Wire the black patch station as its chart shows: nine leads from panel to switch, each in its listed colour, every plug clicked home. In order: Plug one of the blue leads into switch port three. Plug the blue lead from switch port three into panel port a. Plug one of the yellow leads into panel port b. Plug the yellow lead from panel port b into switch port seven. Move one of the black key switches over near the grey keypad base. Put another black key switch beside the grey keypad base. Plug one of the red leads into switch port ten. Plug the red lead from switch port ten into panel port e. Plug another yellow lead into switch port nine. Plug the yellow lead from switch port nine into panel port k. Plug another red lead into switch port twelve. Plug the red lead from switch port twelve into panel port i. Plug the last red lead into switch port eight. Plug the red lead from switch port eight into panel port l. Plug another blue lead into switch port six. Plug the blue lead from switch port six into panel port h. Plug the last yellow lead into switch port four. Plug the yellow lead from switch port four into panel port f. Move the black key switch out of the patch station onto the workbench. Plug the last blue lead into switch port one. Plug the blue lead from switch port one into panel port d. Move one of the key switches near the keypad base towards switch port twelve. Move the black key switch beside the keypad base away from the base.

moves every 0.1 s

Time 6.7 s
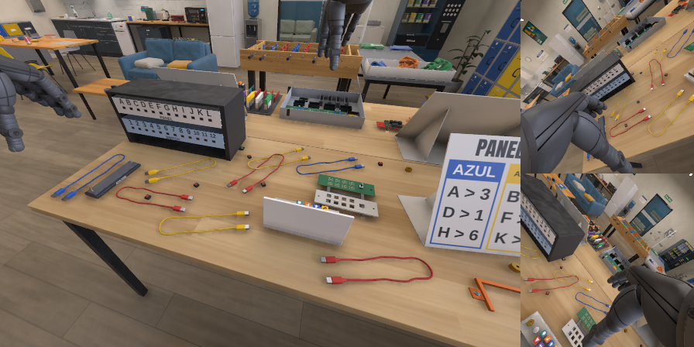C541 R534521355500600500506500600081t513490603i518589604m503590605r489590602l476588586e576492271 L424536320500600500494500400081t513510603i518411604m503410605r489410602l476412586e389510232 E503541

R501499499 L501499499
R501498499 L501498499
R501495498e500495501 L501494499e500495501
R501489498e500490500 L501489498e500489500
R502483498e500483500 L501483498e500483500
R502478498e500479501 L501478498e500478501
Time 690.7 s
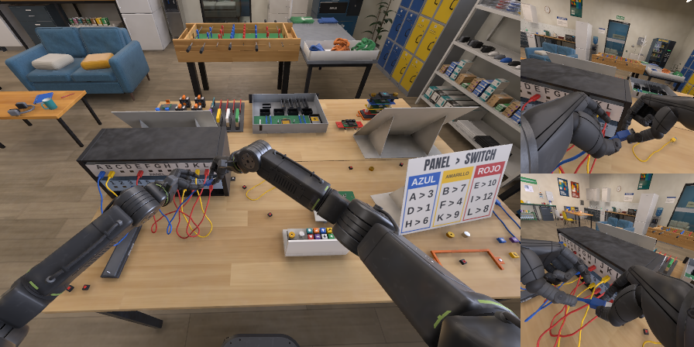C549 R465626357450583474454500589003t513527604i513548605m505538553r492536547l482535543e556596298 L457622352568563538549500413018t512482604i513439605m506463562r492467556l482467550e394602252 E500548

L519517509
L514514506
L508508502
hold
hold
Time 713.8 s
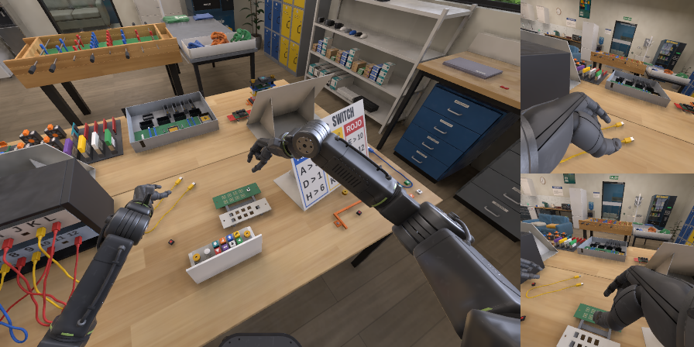C549 R500607355445581481467499594017t513519604i513560605m505536562r492534556l482533550e584593294 L427631350538561569588500452017t512482605i513440605m505463562r492466555l482467550e413620235 E500548

R570494476499509502500 L496550542497500502500
R570494476499509502500 L496547539497500502500
R570494476499509502500 L497544535497501502500
R569494476499509502500 L497538530497501502500
R569493477499510501500e551474452 L497532526
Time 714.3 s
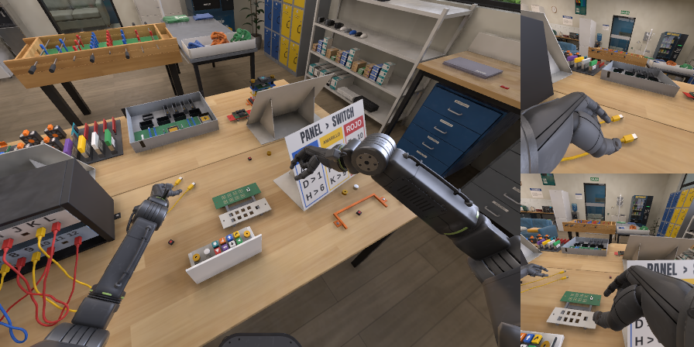C549 R530605345440580489481499598017t513519604i513560605m505536562r492534556l482533550e609590275 L425651367537565566587500451017t512482605i513440605m505463562r492466555l482467550e419621249 E500548

R569493477499510501500 L498527522498500501500
R569493477499510501500 L498522518498500501500
R568494477499509502500 L499514511
R566494477499509502500 L498506505
R563494478500509502500
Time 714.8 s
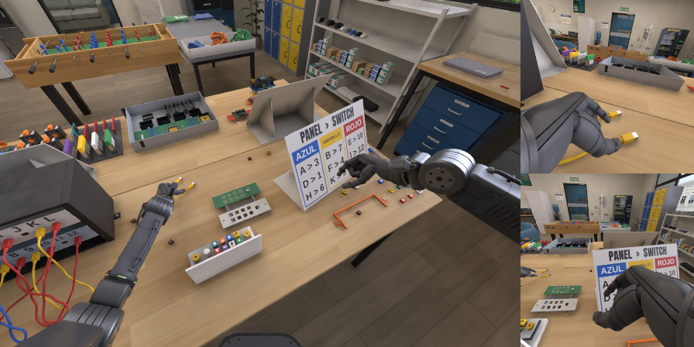C549 R560602336437578497496500600017t513519604i513560605m505536562r492534556l482533550e628572252 L424658373537567565587500450017t512482605i513440605m505463562r492466555l482467550e423621258 E500548

R559494479500508501500 L499500499
R551494482500507501500
R543495486500506501500
R539495488500506501500
R536496489500506501500
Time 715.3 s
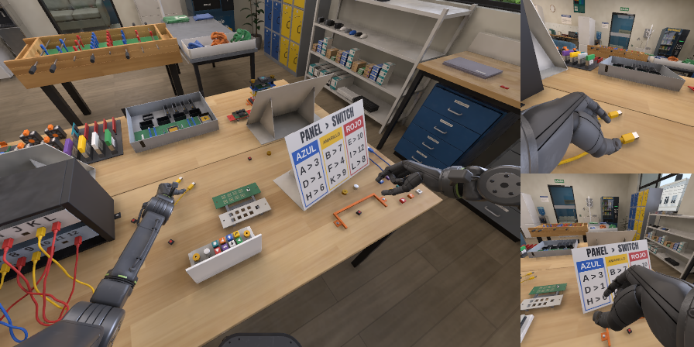C549 R581600330436577504506500600017t513519604i513560605m505536562r492534556l482533550e632545239 L424658373537567565587500451017t512482605i513440605m505463562r492466555l482467550e423621258 E500548

R525497491
R512498494500502500500
hold
hold
hold
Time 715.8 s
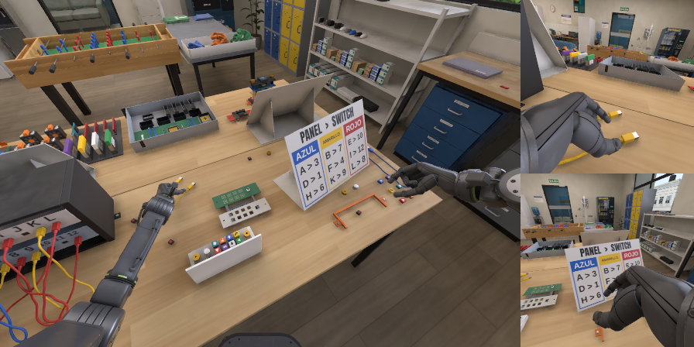C549 R586600328436577506509500600017t513519604i513560605m505536562r492534556l482533550e631540235 L424658373537567565587500451017t512482605i513440605m505463562r492466555l482467550e423621258 E500548

hold
hold
R497499498 L498500499
L497500499
hold
hold
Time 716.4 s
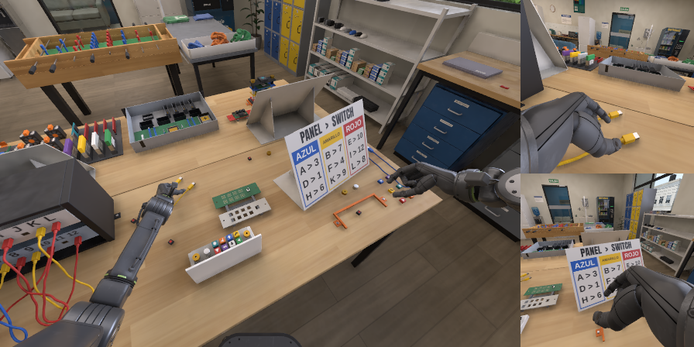C549 R585600328436576506509500600017t513519604i513560605m505536562r492534556l482533550e631540235 L424658373537567565587500451017t512482605i513440605m505463562r492466555l482467550e423621258 E500548

hold
L500500500
L503504504500499500500
L505508510
L508513516499498501500
R499500499 L509515519499498501500
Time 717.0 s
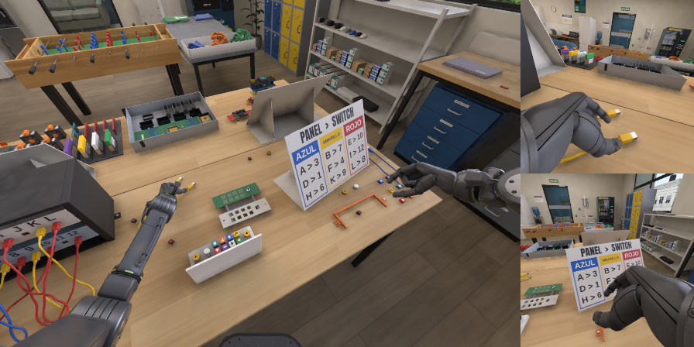C549 R585600328436577506509500600017t513519604i513560605m505536562r492534556l482533550e631540236 L425661376536567565587500452017t512482605i513440605m505463562r492466555l482467550e426621262 E500548

L509517517
L507516512499499500500
L504514507
L502511503
L500507500
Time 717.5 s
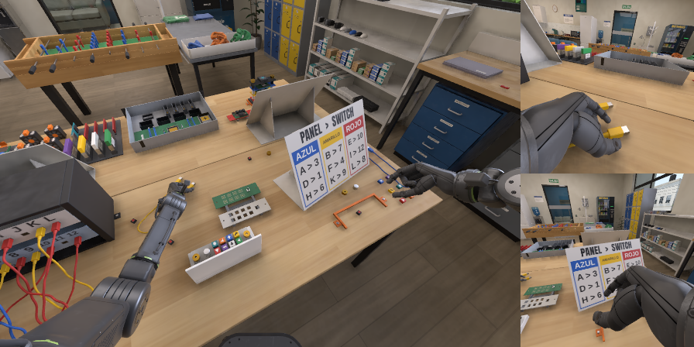C549 R585600328436576506509500600017t513519604i513560605m505536562r492534556l482533550e631540235 L428668382535568564588500453017t512482605i513440605m505463562r492466555l482467550e433619269 E500548

L499503499
hold
Lt500496500i500503500
Lt500494500i500505500
Lt500494500i500505500
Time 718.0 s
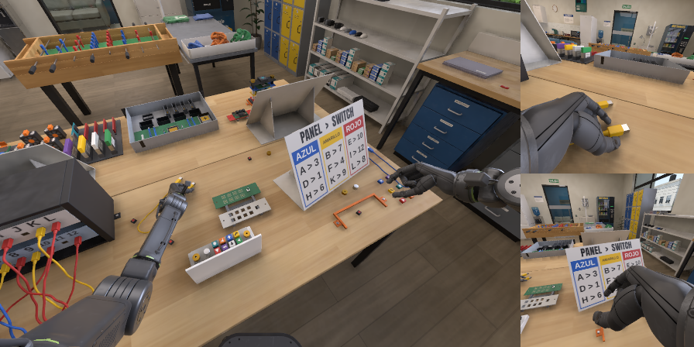C549 R585600328436576506509500600017t513519604i513560605m505536562r492534556l482533550e631540235 L428669382535568564588500453012t512478605i513443606m505463562r492466555l482467550e433619270 E500548

Lt500495500i500505500
Lt500496500i500505500
Lt500496500i500505500
Lt500495500i500506500
Lt500497500i500503500
